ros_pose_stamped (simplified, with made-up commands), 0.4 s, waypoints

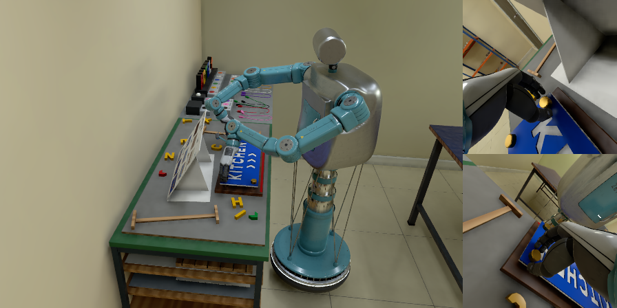R 435 -259 900, -4 1 -100, -95 31 4, 36, tips 16 21 124, 24 72 126, 6 72 126. L 549 113 902, 1 3 -100, -42 -90 -3, 36, tips 15 -22 125, 23 -72 126, 6 -72 125. Base. Camera 811 1461 1820, -18 -85 -50, -98 19 2
right_pose: {position: {x: 0.4352, y: -0.2594, z: 0.8998}, orientation: {x: 0.586, y: -0.810, z: -0.016, w: 0.011}}
right_gripper: {position: 0.0357}
right_thumb: {thumb_x: 0.0155, thumb_y: 0.0213, thumb_z: 0.1240}
right_index: {index_x: 0.0240, index_y: 0.0723, index_z: 0.1256}
right_middle: {middle_x: 0.0065, middle_y: 0.0717, middle_z: 0.1256}
left_pose: {position: {x: 0.5492, y: 0.1130, z: 0.9021}, orientation: {x: -0.976, y: 0.218, z: -0.002, w: 0.017}}
left_gripper: {position: 0.0358}
left_thumb: {thumb_x: 0.0152, thumb_y: -0.0216, thumb_z: 0.1247}
left_index: {index_x: 0.0234, index_y: -0.0723, index_z: 0.1259}
left_middle: {middle_x: 0.0062, middle_y: -0.0724, middle_z: 0.1255}
base: {forward: 0.0000, left: 0.0000, turn_left: 0.000}

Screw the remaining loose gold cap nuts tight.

right_pose: {position: {x: 0.4353, y: -0.2595, z: 0.9003}, orientation: {x: 0.582, y: -0.813, z: -0.014, w: 0.009}}
right_gripper: {position: 0.0334}
right_thumb: {thumb_x: 0.0156, thumb_y: 0.0239, thumb_z: 0.1245}
right_index: {index_x: 0.0240, index_y: 0.0689, index_z: 0.1256}
right_middle: {middle_x: 0.0065, middle_y: 0.0686, middle_z: 0.1257}
left_pose: {position: {x: 0.5492, y: 0.1129, z: 0.9001}, orientation: {x: -0.975, y: 0.221, z: -0.002, w: 0.015}}
left_gripper: {position: 0.0336}
left_thumb: {thumb_x: 0.0152, thumb_y: -0.0250, thumb_z: 0.1247}
left_index: {index_x: 0.0234, index_y: -0.0691, index_z: 0.1259}
left_middle: {middle_x: 0.0062, middle_y: -0.0697, middle_z: 0.1255}
base: {forward: 0.0000, left: -0.0001, turn_left: 0.000}
